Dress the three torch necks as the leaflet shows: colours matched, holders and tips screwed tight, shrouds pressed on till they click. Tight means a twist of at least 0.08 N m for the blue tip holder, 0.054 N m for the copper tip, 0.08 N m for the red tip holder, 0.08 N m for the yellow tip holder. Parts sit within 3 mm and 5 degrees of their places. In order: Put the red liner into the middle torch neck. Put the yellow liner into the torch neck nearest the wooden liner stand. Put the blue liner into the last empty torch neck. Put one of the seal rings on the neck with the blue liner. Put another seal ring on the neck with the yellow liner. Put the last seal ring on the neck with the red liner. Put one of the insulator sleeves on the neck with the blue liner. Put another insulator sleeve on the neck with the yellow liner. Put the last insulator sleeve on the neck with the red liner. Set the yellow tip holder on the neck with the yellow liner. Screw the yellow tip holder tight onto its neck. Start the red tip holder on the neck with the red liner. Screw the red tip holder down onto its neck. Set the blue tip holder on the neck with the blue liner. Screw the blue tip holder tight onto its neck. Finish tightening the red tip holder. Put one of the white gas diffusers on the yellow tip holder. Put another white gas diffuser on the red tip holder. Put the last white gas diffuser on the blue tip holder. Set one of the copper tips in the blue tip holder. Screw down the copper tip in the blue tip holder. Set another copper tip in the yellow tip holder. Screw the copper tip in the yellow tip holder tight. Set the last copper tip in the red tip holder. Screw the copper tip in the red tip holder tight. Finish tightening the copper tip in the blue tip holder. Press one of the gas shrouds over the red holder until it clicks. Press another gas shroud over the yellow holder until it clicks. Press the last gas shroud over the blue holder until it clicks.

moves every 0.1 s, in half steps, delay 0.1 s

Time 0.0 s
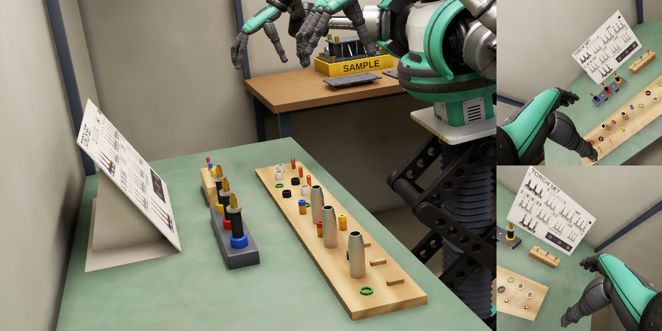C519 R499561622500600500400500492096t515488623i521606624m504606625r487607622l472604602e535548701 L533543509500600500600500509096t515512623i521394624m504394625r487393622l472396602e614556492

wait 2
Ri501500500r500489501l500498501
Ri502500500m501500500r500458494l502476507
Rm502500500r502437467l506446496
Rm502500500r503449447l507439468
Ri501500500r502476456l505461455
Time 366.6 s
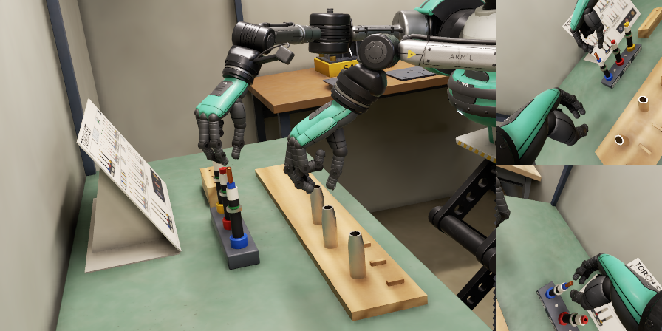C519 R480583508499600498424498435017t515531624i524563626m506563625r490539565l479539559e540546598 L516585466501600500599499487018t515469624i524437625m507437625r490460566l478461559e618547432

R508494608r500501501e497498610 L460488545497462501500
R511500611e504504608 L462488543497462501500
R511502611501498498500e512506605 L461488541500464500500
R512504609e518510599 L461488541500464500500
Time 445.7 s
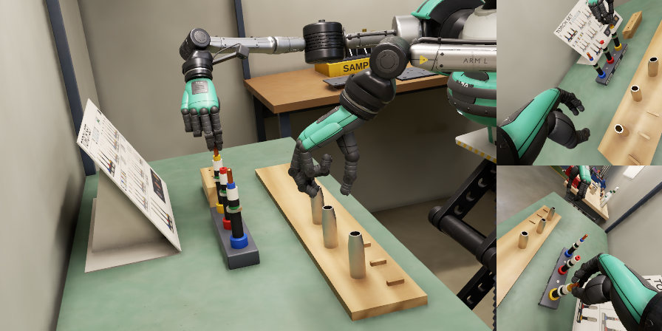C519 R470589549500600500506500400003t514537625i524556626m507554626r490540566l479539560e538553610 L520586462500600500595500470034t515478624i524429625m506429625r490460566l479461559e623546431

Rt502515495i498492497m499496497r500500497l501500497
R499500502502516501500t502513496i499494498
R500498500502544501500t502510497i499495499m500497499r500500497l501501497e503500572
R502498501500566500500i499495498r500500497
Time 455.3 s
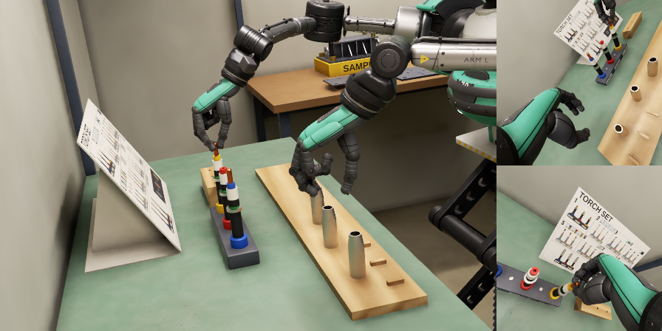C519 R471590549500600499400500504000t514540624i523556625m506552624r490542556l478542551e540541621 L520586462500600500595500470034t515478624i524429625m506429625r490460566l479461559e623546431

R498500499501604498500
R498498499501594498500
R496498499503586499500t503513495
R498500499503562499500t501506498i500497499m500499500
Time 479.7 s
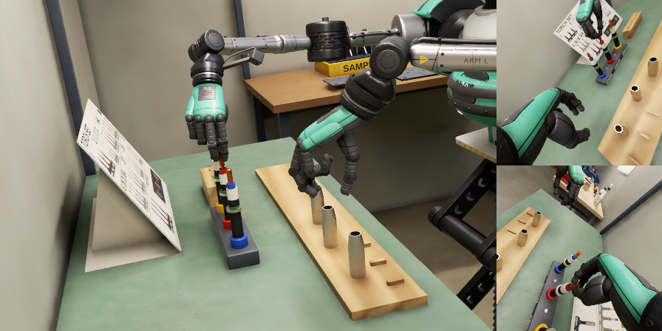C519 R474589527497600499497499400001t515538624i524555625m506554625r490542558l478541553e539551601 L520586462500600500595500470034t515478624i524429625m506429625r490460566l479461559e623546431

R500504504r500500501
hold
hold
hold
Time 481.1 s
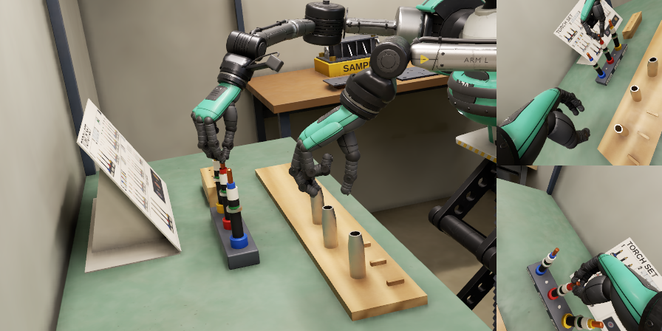C519 R475589527499600500419499442000t515540624i524555625m506552624r490542557l478542551e540541614 L520586462500600500595500470034t515478624i524429625m506429625r490460566l479461559e623546431

R499500497501604498500e511474419
R499500497501604498500
R497498497501600498500
R497498497501590498500e522530391
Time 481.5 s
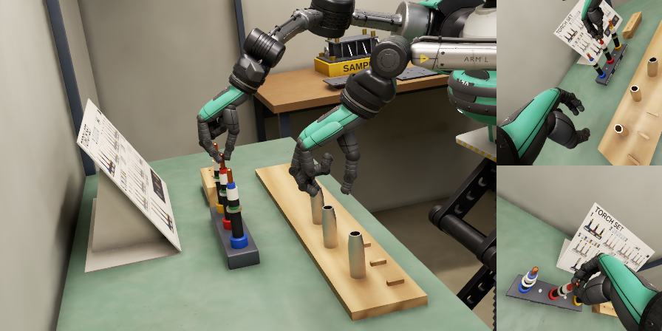C519 R475589527499600499401500511000t514540624i524554625m506552624r490543556l478542551e542535599 L520586462500600500595500470034t515478624i524429625m506429625r490460566l479461559e623545432

R497498497501582498500m500496498e528552387
R499498497501558498500t502511496i498496498m500498499r500499501l501499501
R500500500501532498500t502503498i499502499m500503500r500498504l501498503
R500500500500508500500t501496500i500506500m500508501r500499506l501497506e504514484
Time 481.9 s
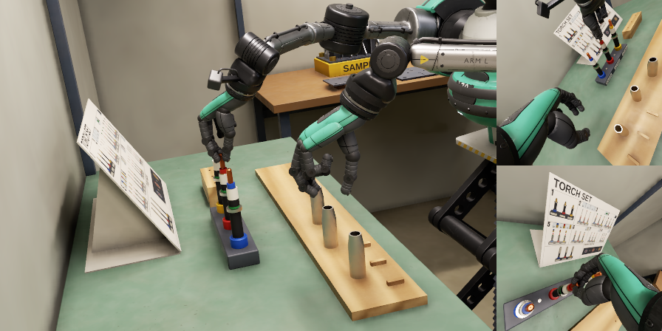C519 R475589526500600499422500562000t514539624i524553625m506552624r490543556l478542551e547543579 L520586462500600500595500470034t515478624i524429625m506429625r490460566l479461559e623546431

R500500500500494500500t501494500i500506500m501509501r500498508l501498506e492510510
R499502502501468498500t501494501i500505501m501508502l500499505e475502550
R502502501501438498500t501497501m500503501e462500590
R503500503499418497500i500501500r500500502
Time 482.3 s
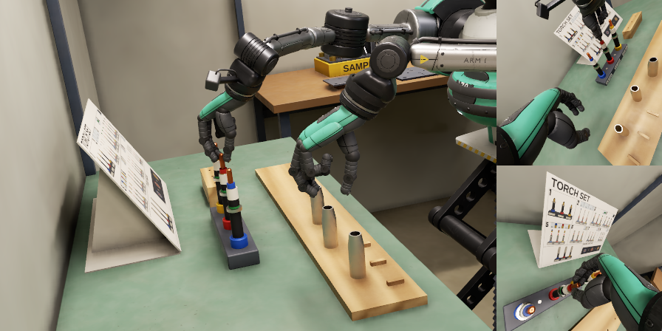C519 R474589526499600500419499558011t515534624i524560625m507560625r490540564l479539558e546545581 L520586462500600500595500470034t515478624i524429625m506429625r490460566l479461559e623546431

R503498503498406499500t500501500m500499500
R503500503498400499500i500499500
R501500503499396497500
R501500503499396497500e493522570
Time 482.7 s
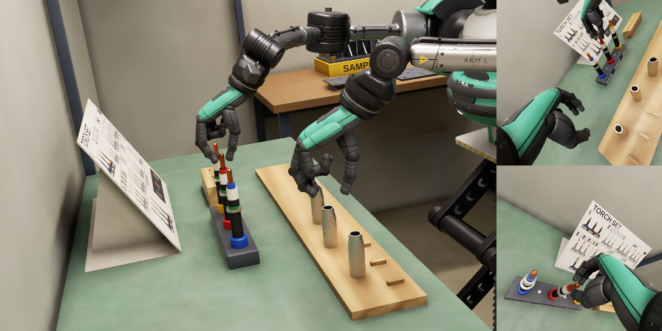C519 R475589527500600500400500498013t515533625i523561625m506561626r490540566l478539559e539546603 L520586462500600500595500470034t515478624i524429625m506429625r490460566l479461559e623546431

R499500502498396499500
R499498502498396499500
R499500502496398499500
R497500501496404499500t500504500i500496500m500495500
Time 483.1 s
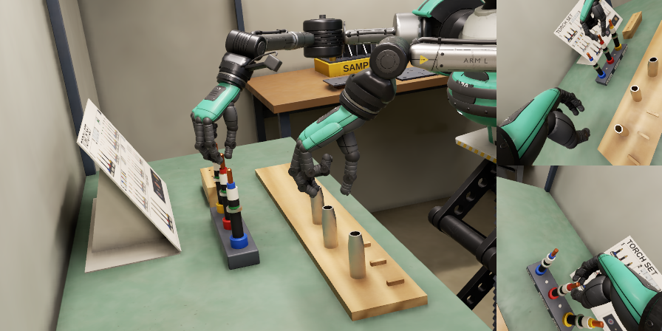C519 R475589527500600501428501430012t515533624i523560626m507560626r490540566l479539559e538552614 L520586462500600500595500470034t515478624i524429625m506429625r490460566l479461559e623546431

R498500499498416499500t500505500i500495500m500494500
R498500499498426499500t500505500i500494500m500494500
R500500500498438499500t500505500i500499500m500494500
R502500501500462500500t500502500i500498499m500497499
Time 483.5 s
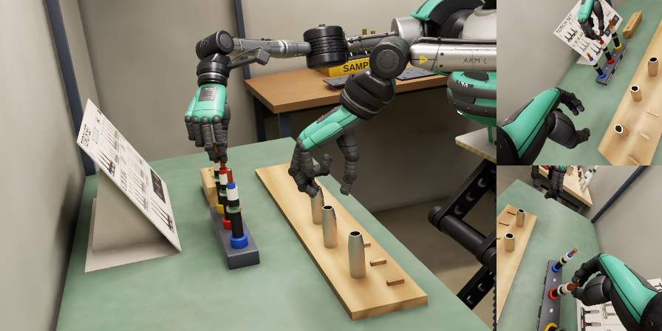C519 R474589527500600500482500402004t515537625i524557626m507555626r490540566l479539559e538555604 L520586462500600500595500470034t515478624i524429625m506429625r490460566l479461559e623546431

R502500501500486500500t500506498i499495498m499497498r500500499
Rt501511496i499492498m499496497r500500497l501501498
Rt501513495i498492497m499495497
R500498500502506501500t501509497i499494498m500496498r500500497l501500497
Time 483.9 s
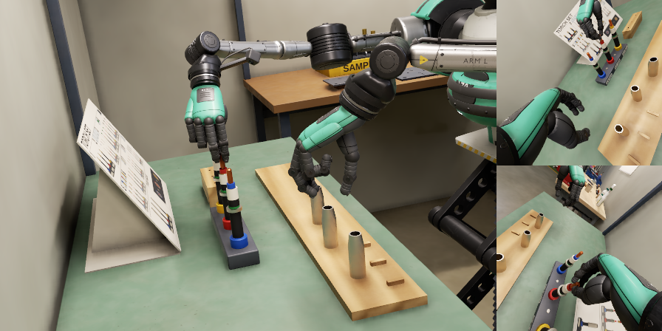C519 R474589527500600500499500400001t515539624i524555626m506553625r490540565l479539559e540554596 L520586462500600500595500470034t515478624i524429625m506429625r490460566l479461559e623546431

R500498500502530501500t501509497i498494498m500495498r500500497l500500498
R500498500500554500500l500500498e488504577
R502498501500566500500r500500497l500500498
R502498501500580500500t501511496i498493497l501501498
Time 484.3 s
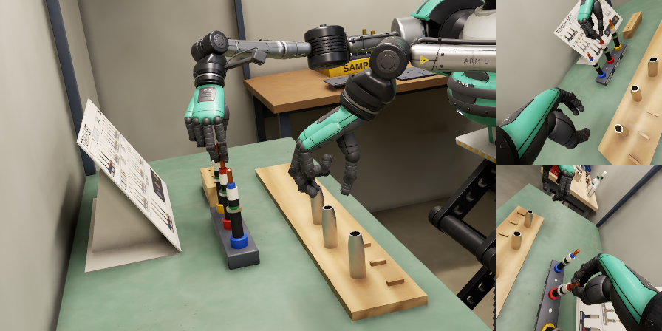C519 R474589527500600501479501402000t515539624i524555626m506552625r490540562l479540556e538555605 L520586462500600500595500470034t515478624i524429625m506429625r490460566l479461559e623546431

R503498499500592500500t502513495i498492497m500495497r500501497l500501498
R503498499500600500500t502514495i498491497r500501497l500501498
R503498499500602500500l500500498
R501498496500604500500r500501498l500501498
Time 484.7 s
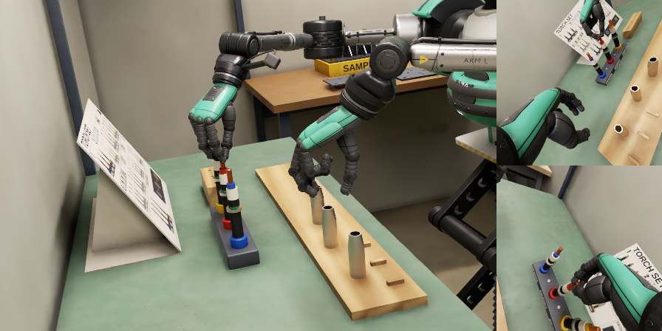C519 R475589527501600501426501433000t514540624i524555626m506551624r490541558l479541553e538551614 L520586462500600500595500470034t515478624i524429625m506429625r490460566l479461559e623546431

R501498496500606500500e507466436
R500498496502606501500
R499498497502604501500i498492497m500495498r500501499
R499498497502596501500
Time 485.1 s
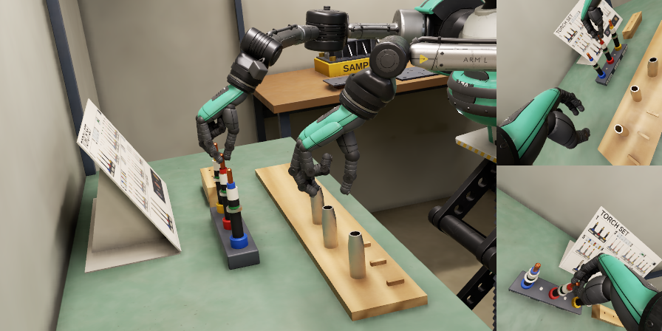C519 R475589527501600499400501502000t514539624i524554626m506551624r490542557l478542551e539545603 L520586462500600500595500470034t515478624i524429625m506429625r490460566l479461559e623546431

R499498497503588499500
R499498497501572498500t502513495i498494497m499496498
R501498498500544500500t502507497i499498498m500501499r500500503l501499502
R503498499500518500500t501499499i500504499m500507500r500499504l501498505
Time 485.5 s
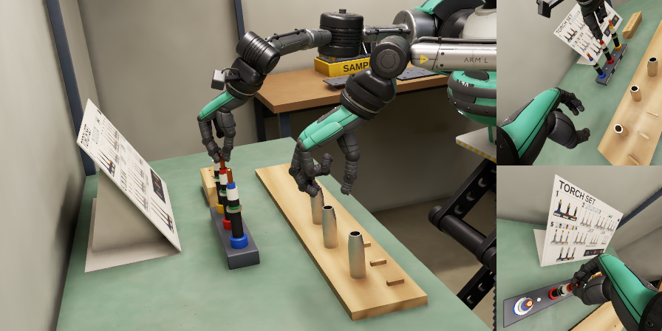C519 R475589526500600500420500560000t514539624i524553625m506550624r490542556l478542551e546546581 L520586462500600500595500470034t515478624i524429625m506429625r490460566l479461559e623546431

R500498500501502498500t501494500i500506500m500509501r500498508
R500498500501482498500i500506500m500509501r500500505l500499504
R500500500501452498500t501495501i499504501m500506501r500500504e470486574
R501500503500428500500t500498500m500502500l500500502
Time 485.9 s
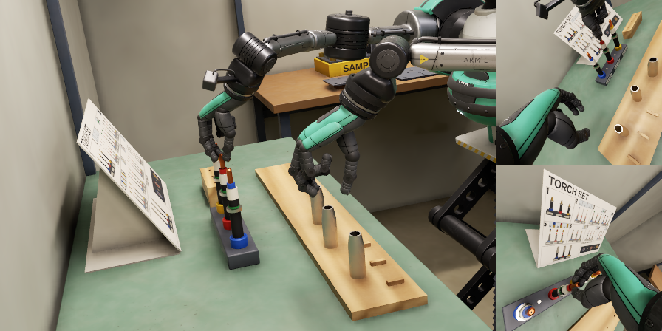C519 R475589526500600500421500562009t515535624i524559625m506559625r490541563l479540556e547546579 L520586462500600500595500470034t515478624i524429625m506429625r490460566l479461559e623546431

R502500505498412499500r500500502l500500502
R503498503499402497500t500501500i500499500m500499500
R503500503499398497500r500499501e485508597
R501500503499396497500l500500501
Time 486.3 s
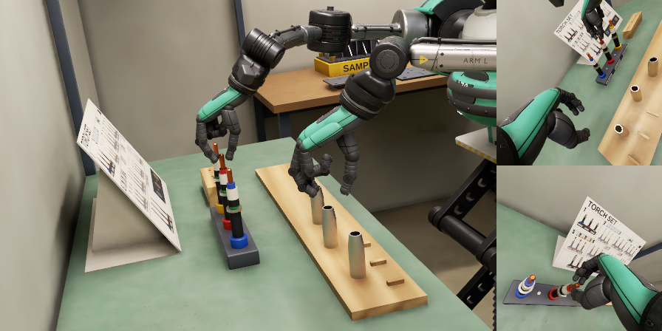C519 R475589527500600501400500507013t515533624i523561626m506561625r490541565l478540558e540545600 L520586462500600500595500470034t515478624i524429625m506429625r490460566l479461559e623546431

R499498502498396499500
R499500502498396499500
R497500503496396499500
R497500503496398499500i500498500m500499500
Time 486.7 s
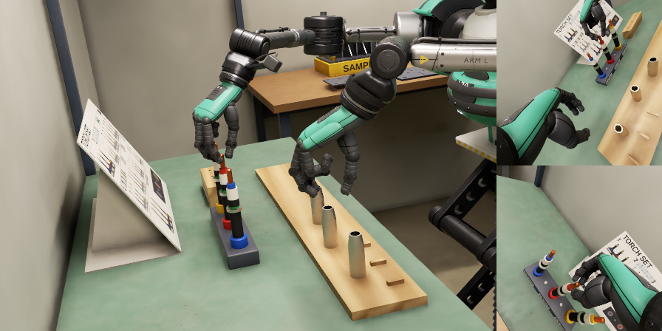C519 R475589527500600502422501438012t515534624i524560626m506561625r490540566l478539559e538550613 L520586462500600500595500470034t515478624i524429625m506429625r490460566l479461559e623546431

R497498501498408499500t500504500i500494500m500495500
R499500497498420499500
R501500498498428499500t500505500i500499499m500495500
R502500501498450499500t500504500m500495500
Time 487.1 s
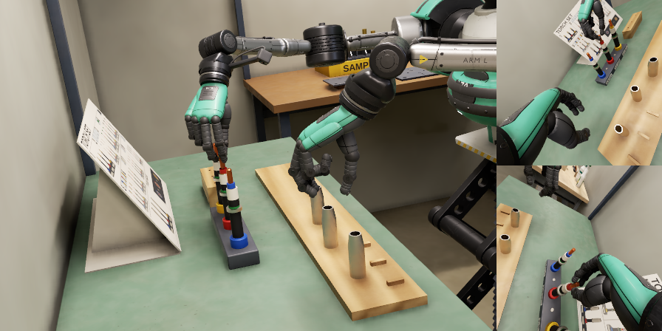C519 R474589527500600501477501403006t515536624i524557626m506557625r490540566l478539559e538555605 L520586462500600500595500470034t515478624i524429625m506429625r490460566l479461559e623546431

Rt500499500m500495500
Rt500504499i499496500m500499499
Rt501510496i499493499m500497497r500500498l501500498
Rt501515495i499491498m500495496r500500497
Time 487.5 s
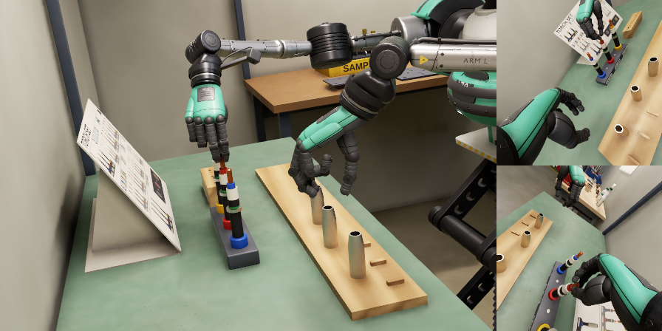C519 R474589527500600500499500400004t515537625i524557625m506554626r490540566l478539559e540553597 L520586462500600500595500470034t515478624i524429625m506429625r490460566l479461559e623546431

R500500500502522501500t501509496i499495498m500495497l501500497
R500498500502552501500t501508497r500500497e489504575
R502498501500570500500r500500497l500500498
R502500501498582499500t501510497i499495498l500500498
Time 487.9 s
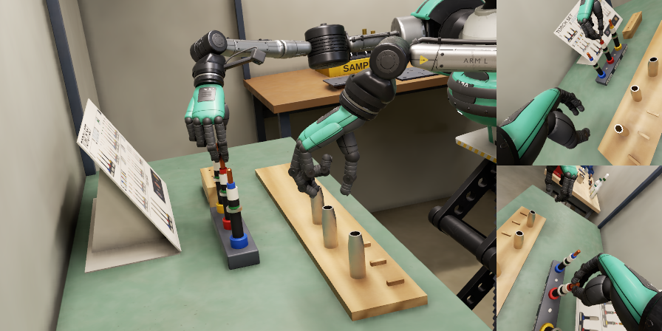C519 R474589527500600501482501402001t515539624i524554625m506554625r491540563l479540556e538554604 L520586462500600500595500470034t515478624i524429625m506429625r490460566l479461559e623546431

R502498501500592500500t501512496i499494498m499495498r500500497l500500498
R503500499500598500500l500501498
R501500498500602500500t501512496i498493498m500494498r500501497l500501498e505458491
R501500498500604500500l500501498
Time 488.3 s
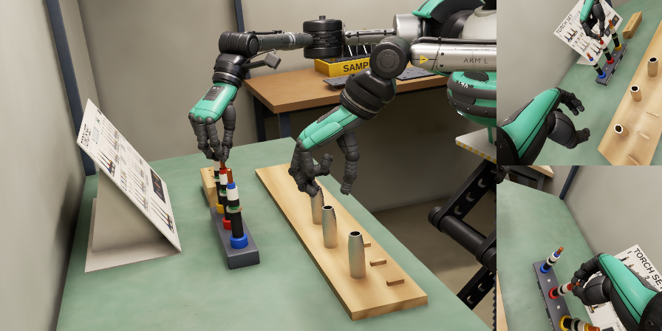C519 R475589527500600501427501432000t515540623i524554625m506554625r491540559l479540554e538550614 L520586462500600500595500470034t515478624i524429625m506429625r490460566l479461559e623546431

R499500497502604501500
R499500497502604501500m499495497r499501499l500501498
R499500497500604500500
R499500497500598500500
